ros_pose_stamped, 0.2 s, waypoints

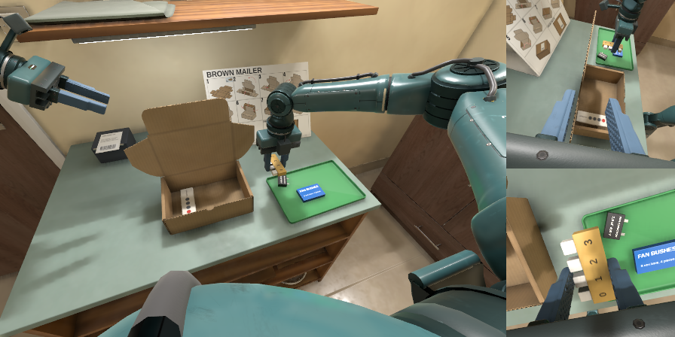R 518 -229 124, 1 1 -100, 0 -100 -1, 39. L 607 154 342, 0 -82 -57, -100 0 0, 37. Base. Head -18 45. Camera 107 -25 562, 67 -22 -71, -31 -95 0
right_pose: {position: {x: 0.5177, y: -0.2289, z: 0.1239}, orientation: {x: -1.000, y: 0.001, z: -0.005, w: 0.006}}
right_gripper: {position: 0.0395}
left_pose: {position: {x: 0.6071, y: 0.1543, z: 0.3421}, orientation: {x: 0.625, y: -0.628, z: 0.328, w: 0.327}}
left_gripper: {position: 0.0370}
base: {forward: 0.0000, left: 0.0000, turn_left: 0.000}
head: {pan: -0.316, tilt: 0.785}

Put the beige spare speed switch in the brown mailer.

right_pose: {position: {x: 0.5374, y: -0.1637, z: 0.1266}, orientation: {x: -1.000, y: 0.000, z: -0.007, w: 0.007}}
right_gripper: {position: 0.0201}
left_pose: {position: {x: 0.6069, y: 0.1544, z: 0.3424}, orientation: {x: 0.625, y: -0.628, z: 0.328, w: 0.327}}
base: {forward: -0.0001, left: 0.0003, turn_left: 0.000}
head: {pan: -0.313, tilt: 0.785}
